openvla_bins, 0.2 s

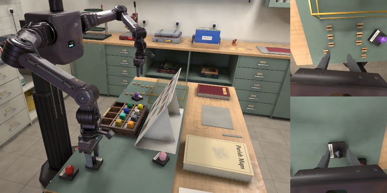R -210 253 871, -2 89 46, -24 44 -87, 50. L -37 -161 1536, -2 89 45, -39 41 -82, 50. Base. Camera 673, 2 -89 -45

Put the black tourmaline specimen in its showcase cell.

129 128 128 128 128 128 24 128 128 128 128 128 128 117 128 128 128
